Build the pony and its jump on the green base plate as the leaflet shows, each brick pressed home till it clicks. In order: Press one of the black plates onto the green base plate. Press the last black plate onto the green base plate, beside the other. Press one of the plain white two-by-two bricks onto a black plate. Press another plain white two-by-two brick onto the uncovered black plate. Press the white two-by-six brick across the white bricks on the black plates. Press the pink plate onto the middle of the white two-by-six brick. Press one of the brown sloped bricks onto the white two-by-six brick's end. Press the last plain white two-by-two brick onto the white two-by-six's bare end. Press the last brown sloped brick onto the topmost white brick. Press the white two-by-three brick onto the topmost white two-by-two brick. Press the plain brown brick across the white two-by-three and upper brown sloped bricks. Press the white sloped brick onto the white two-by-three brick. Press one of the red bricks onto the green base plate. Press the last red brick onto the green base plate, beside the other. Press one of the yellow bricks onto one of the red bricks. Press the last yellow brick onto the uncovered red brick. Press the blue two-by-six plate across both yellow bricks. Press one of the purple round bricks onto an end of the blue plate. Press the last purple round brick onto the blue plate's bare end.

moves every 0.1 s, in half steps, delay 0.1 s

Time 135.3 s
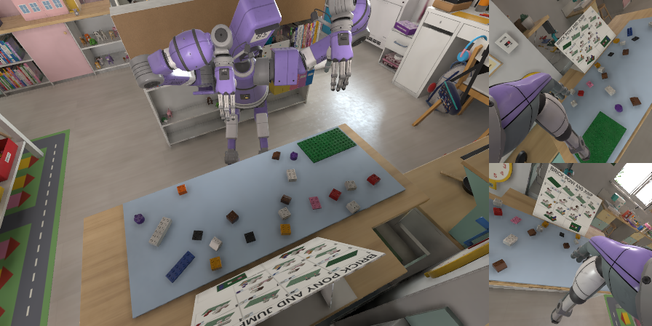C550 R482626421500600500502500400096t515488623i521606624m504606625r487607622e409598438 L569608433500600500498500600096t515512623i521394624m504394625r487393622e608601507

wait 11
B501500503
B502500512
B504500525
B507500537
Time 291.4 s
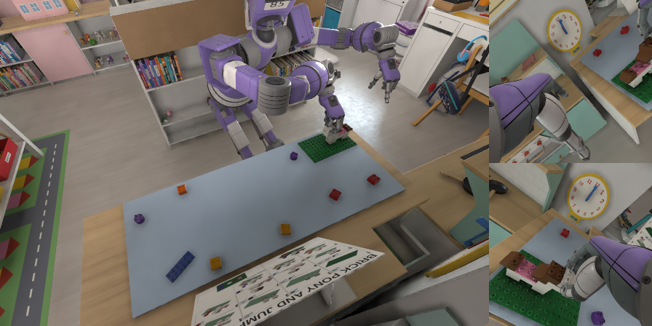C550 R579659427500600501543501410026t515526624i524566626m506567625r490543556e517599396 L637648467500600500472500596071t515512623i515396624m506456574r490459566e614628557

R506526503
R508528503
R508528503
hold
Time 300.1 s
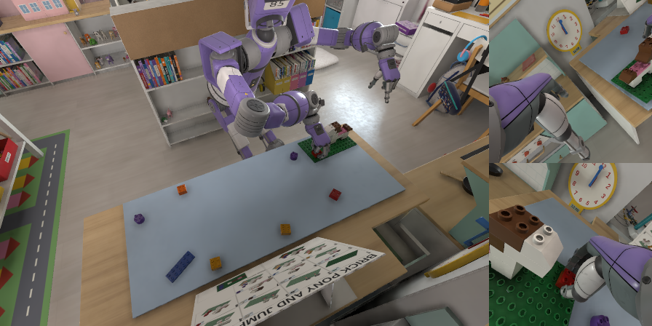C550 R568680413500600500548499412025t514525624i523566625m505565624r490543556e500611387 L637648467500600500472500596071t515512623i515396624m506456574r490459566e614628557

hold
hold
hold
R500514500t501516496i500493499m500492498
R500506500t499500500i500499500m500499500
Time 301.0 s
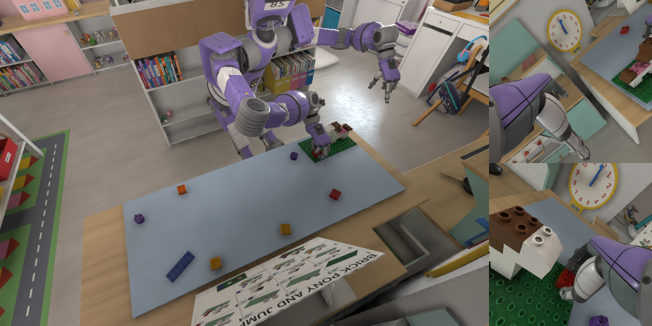C550 R568679413499600500549500413031t515522624i523568625m506568625r490543556e500610387 L637648467500600500472500596071t515512623i515396624m506456574r490459566e614628557

R505464468498492500500t500492500i500509500m500509500r500498504
R507466440500486500500t500491500i500511500m500511500r500499505e457468487
R512476415502482500500t500494500r500499505e446470485
R514488401502478498500m501505500r500499505e439482486
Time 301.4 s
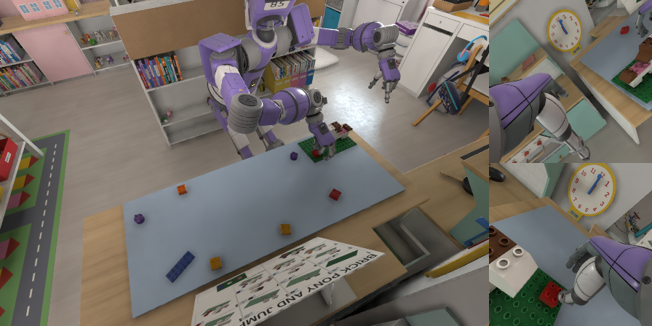C550 R570672401499600500556500417049t515514624i523579625m506578625r490542561e492604385 L637648467500600500472500596071t515512623i515396624m506456574r490459566e614628557

R515494393500474498500i501501500r500499505
R515494393498474498500r500499504
R514496397500476500500
R514496401500478500500
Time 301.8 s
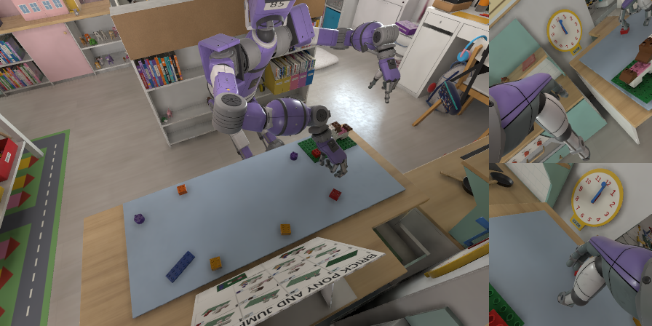C550 R573671378499600500571501430051t515513624i524579625m507580625r490540566e483604383 L637648467500600500472500596071t515512623i515396624m506456574r490459566e614628557

R513502415500482498500e496498499
R509510431500486498500
R507518455
R503526478
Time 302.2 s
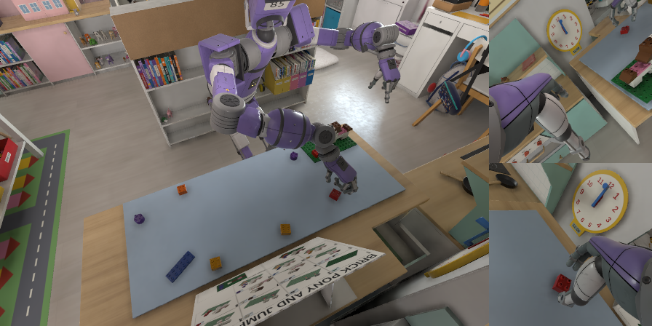C550 R575673363500600501578501438051t515513624i524579625m507580625r490540566e483605383 L637648467500600500472500596071t515512623i515396624m506456574r490459566e614628557

R501518494
hold
hold
hold
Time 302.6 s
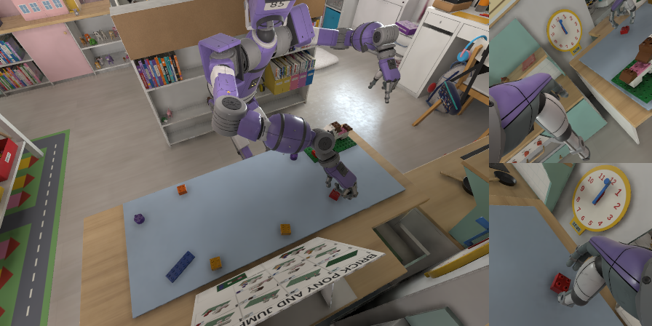C550 R575675362500600500578500437051t515513624i524579625m507580625r490540566e483606383 L637648467500600500472500596071t515512623i515396624m506456574r490459566e614628557

R500516500498498500500t500505500i500495500m500495500
R500532502
R500532502t500505500i500495500
R500522500t500504500i500496500m500496500
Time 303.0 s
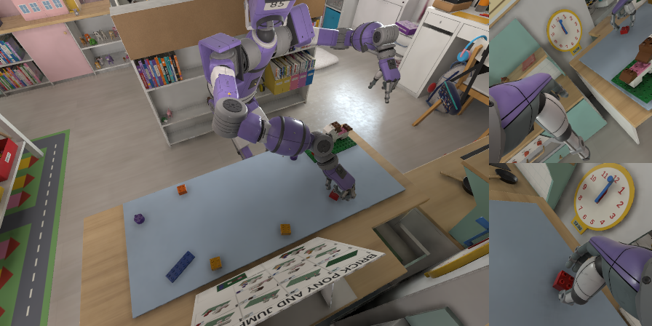C550 R575680362500600500579500438042t515518624i524575625m507575625r490540566e484609383 L637648467500600500472500596071t515512623i515396624m506456574r490459566e614628557

Rt500504500i500496500m500496500
Rt500504500i500496500m500496500
Rt500504500i500496500m500496500
Rt500504500i500496500m500496500
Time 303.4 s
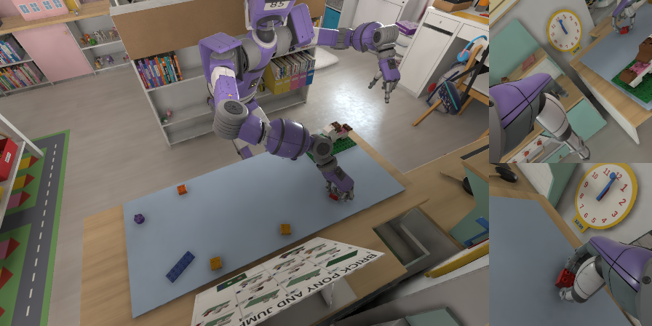C550 R575681362500600499579499438033t515523624i524570625m506570625r490540566e484609383 L637648467500600500472500596071t515512623i515396624m506456574r490459566e614628557

Rt500504500i500496500m500496500
Rt501500500i500499500m500496500
Rt501506499i499498500m500498500
R500502500t502518495i499493498m499494497r500500498
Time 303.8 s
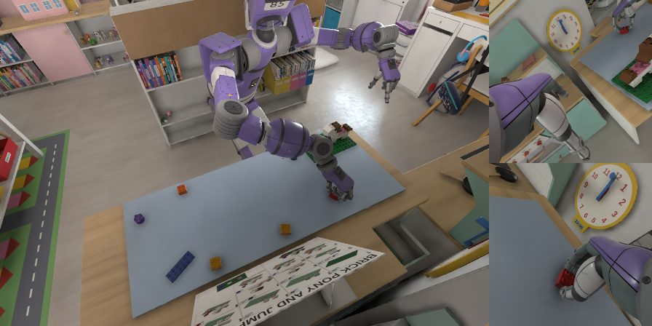C550 R575681362500600499579499438029t515523625i524568625m507567625r490540566e484609383 L637648467500600500472500596071t515512623i515396624m506456574r490459566e614628557

Rt502529490i498487496m499489495r500500497
Rt502531489i498485495m499487494r500500497
R500498500i498484495m500486494r500500497
R500482502500502500500r500500497
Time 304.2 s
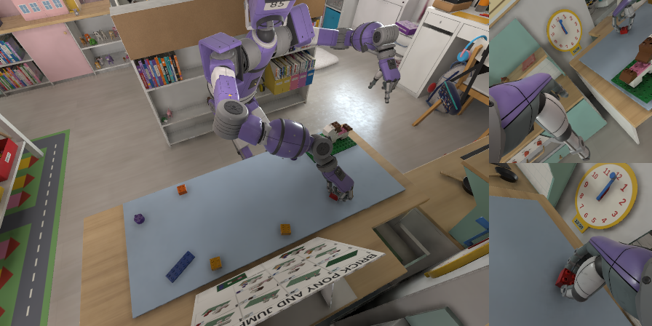C550 R575681362500600499579500438026t515526624i524567625m506567624r490540562e484609383 L637648467500600500472500596071t515512623i515396624m506456574r490459566e614628557

R499464508500504500500m500486495r500500497
R493458531500506500500m499486495r500500497e490472498
R487462559500510500500e490474498
R481476580500516500500t504530489r500501498e490486498
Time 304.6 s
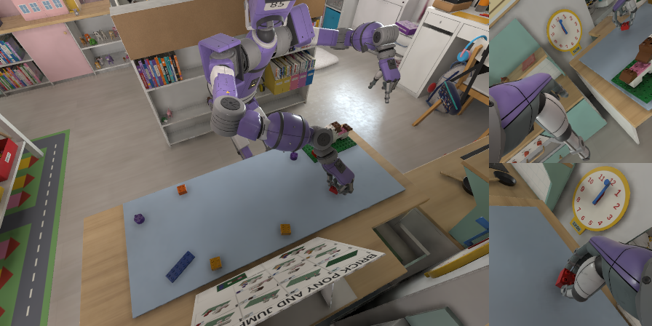C550 R574674369500600499575499434026t514526624i524567625m506567625r490540559e482605383 L637649467500600500472500596071t515512623i515396624m506456574r490459566e614628557

R479488594502518500500e498492500
R478496598502518502500e512496502
R480496600500518502500r500501498e524498504
R480498600500520500500e534504505
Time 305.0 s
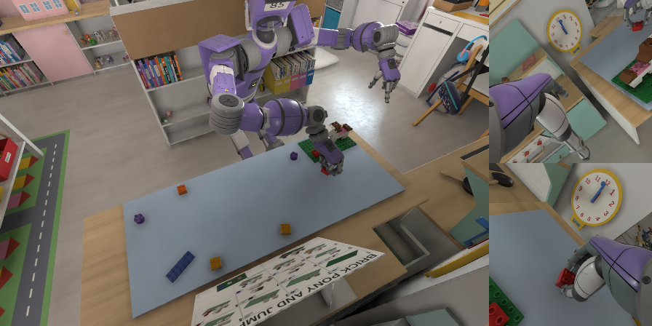C550 R569671389500600499566499425026t514526624i524567625m506567625r490542557e483604383 L637648467500600500472500596071t515512623i515396624m506456574r490459566e614628557

R478498600502520500500e541502507
R478498598502518502500
R478498600502518502500
R481500594500518502500
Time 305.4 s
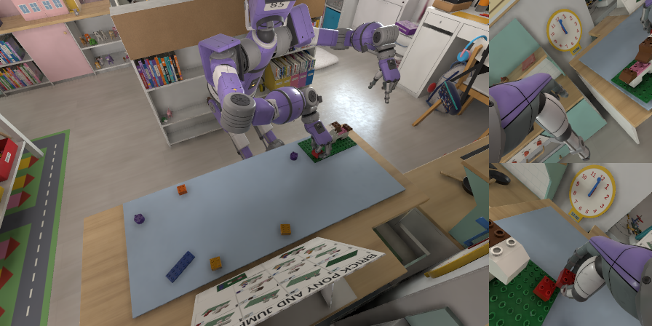C550 R564671411501600500554499416026t514526624i524567625m506567625r490542556e493605385 L637648467500600500472500596071t515512623i515396624m506456574r490459566e614628557

R483506584500516502500e568514521
R487516571502512500500e557516521
R490528549502508500500
R494532527
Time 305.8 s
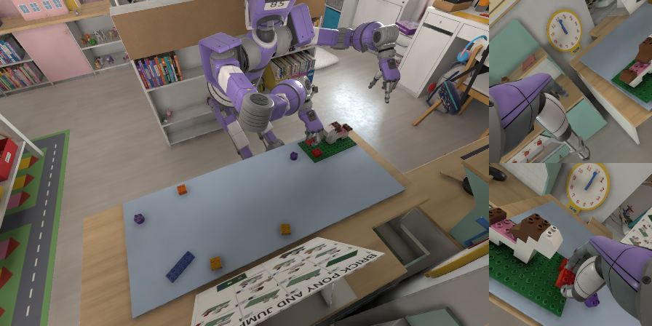C550 R561674426501600500546499411026t514526624i524567625m506567625r490542556e505609389 L637648467500600500472500596071t515512623i515396624m506456574r490459566e614628557

R496530510
R500518500500500502500
hold
R500500500
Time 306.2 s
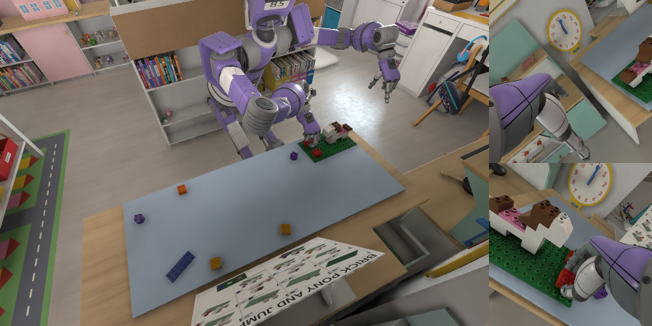C550 R561678427500600500545500411026t514526624i524567625m506567625r490542556e507612390 L637648467500600500472500596071t515512623i515396624m506456574r490459566e614628557

hold
hold
R500500502498504500500
R500502502496506499500
R500504502
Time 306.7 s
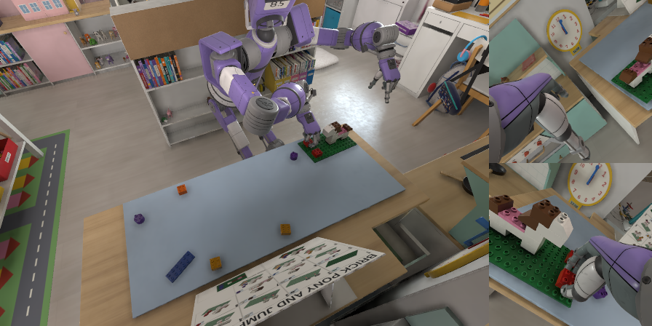C550 R561678427500600499544499410026t514526624i524567625m506567625r490542556e508613391 L637648467500600500472500596071t515512623i515396624m506456574r490459566e614628557

R500506500
R498504500
R496502497
R498502498
